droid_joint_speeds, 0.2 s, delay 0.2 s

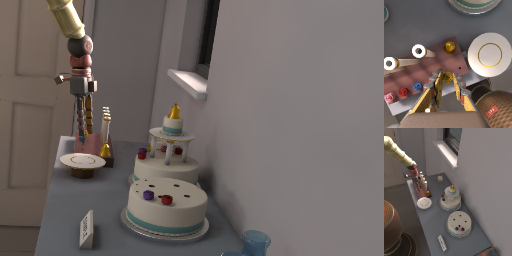R joints -5 -1 38 110 -13 28 58, 487 10 108, 10 -10 -99, -67 -74 1, 25. Torso joints 248. Base. Camera -105 -1398 509, 58 78 -22, 81 -56 15

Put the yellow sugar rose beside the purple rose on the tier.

[0.55, -0.06, -0.07, 0.07, 0.17, -0.01, -0.79, 0.85, 0.000, 0.000, 0.000, 0.00]
